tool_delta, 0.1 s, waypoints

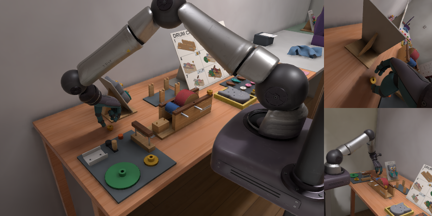R -202 519 770, 0 100 0, 64 -1 77, 34, tips 15 23 124, 24 71 125, 6 71 125, -10 40 66, -22 39 59. Base. Camera 556, 0 52 86, 100 0 0

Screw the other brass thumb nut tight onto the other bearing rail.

R498502518500500500501t499500500i500500500m500500500l500500500 B499500500
